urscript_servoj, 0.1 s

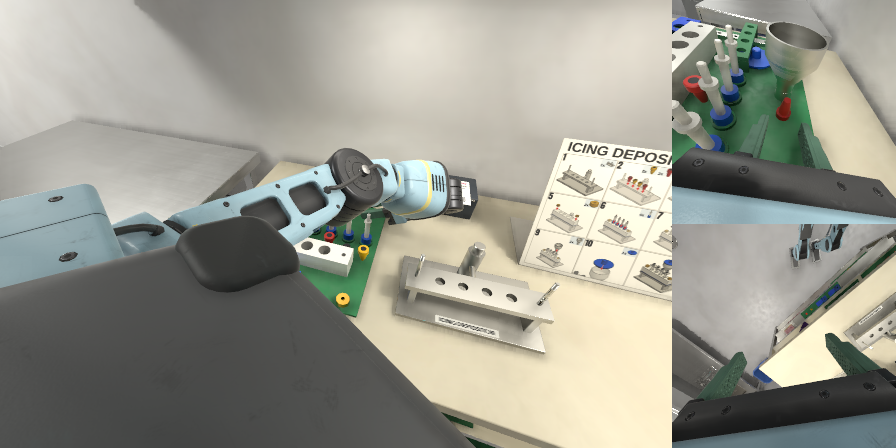R joints 4 131 42 106 -44 98 -141, 349 -313 1304, 0 0 -100, 0 100 0, 110. L joints 98 15 -126 35 73 -104 -47, 568 434 931, -31 81 -50, 93 36 0, 42. Torso joints 481. Base. Head 48 43. Camera 115 63 1409, 49 55 -68, 75 -67 0
servoj([0.0736, 2.2897, 0.7246, 1.8504, -0.7642, 1.7131, -2.4541]) # right
rq_move(0) # right
servoj([1.7188, 0.2637, -2.1931, 0.6126, 1.2688, -1.8074, -0.8242]) # left
rq_move(158) # left
set_torso([0.481])
set_base([0.000, 0.000, 0.0000])
set_head([0.8425, 0.7442])

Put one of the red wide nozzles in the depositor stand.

servoj([0.0751, 2.2902, 0.7254, 1.8506, -0.7632, 1.7141, -2.4529]) # right
servoj([1.7160, 0.3046, -2.2100, 0.6511, 1.2730, -1.7793, -0.8069]) # left
set_base([0.000, 0.000, 0.0003])
set_head([0.8409, 0.7447])
